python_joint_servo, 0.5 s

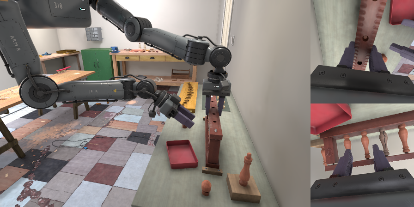R joints 7 4 -48 84 42 -38 10, 545 -34 794, 82 0 -58, 1 100 0, 48. L joints 51 -21 -11 26 25 -80 89, 630 5 822, 0 0 -100, -100 0 0, 35. Torso joints 771. Base. Camera 570 -662 1123, -23 90 -38, 97 24 -3
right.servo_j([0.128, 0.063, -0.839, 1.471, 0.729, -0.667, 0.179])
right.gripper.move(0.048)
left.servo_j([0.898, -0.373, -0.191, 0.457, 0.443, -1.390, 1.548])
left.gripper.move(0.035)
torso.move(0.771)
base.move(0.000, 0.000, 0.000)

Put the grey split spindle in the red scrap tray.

left.servo_j([0.884, -0.371, -0.212, 0.508, 0.478, -1.429, 1.521])
left.gripper.move(0.001)
